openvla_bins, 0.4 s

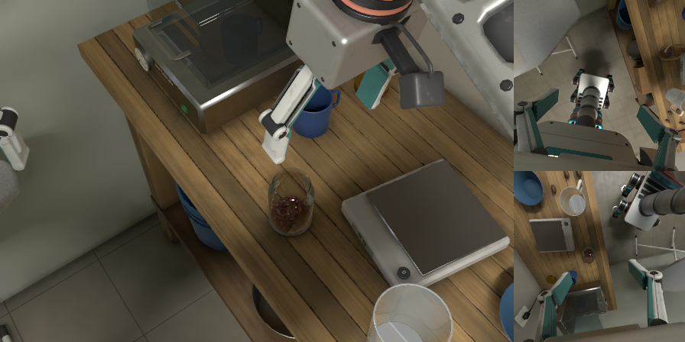R 67 -51 583, -9 46 88, -82 47 -33, 110. L -317 -9 588, 3 56 83, 100 -2 -3, 144. Camera 926, -3 -56 -83

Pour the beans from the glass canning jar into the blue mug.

106 118 136 156 74 67 195 128 128 128 128 128 128 255
